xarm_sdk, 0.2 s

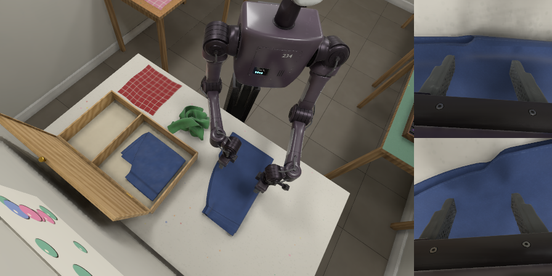R 371 -106 67, 0 0 -100, -85 53 0, 69. L 484 75 66, 0 0 -100, 85 -53 0, 69. Base. Camera 783 -277 1208, -42 5 -90, -6 99 9
right.set_servo_cartesian([370.7, -105.8, 66.6, -180.0, 0.1, -121.8])
right.set_gripper_position(532)
left.set_servo_cartesian([483.5, 74.7, 66.0, -179.8, -0.1, 58.3])
left.set_gripper_position(530)
base.move(0.0, 0.0, 0.0)

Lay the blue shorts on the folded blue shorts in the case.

right.set_servo_cartesian([370.9, -105.4, 66.6, -179.9, 0.0, -121.8])
left.set_servo_cartesian([483.6, 75.5, 65.8, -179.8, 0.0, 58.3])
base.move(-0.9, 0.9, -1.0)
